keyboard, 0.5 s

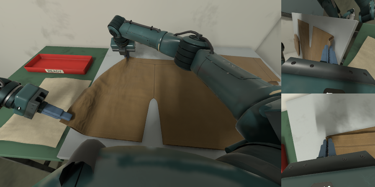R -76 371 606, 6 88 47, 100 -2 -8, 4. L -227 331 195, 73 68 -6, -68 73 7, 2. Base. Head -20 49. Camera 1223, 0 75 66, 100 0 0

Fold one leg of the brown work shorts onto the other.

R> d5 r18 x4 L> d34 r48 s4 i1 j9 x2
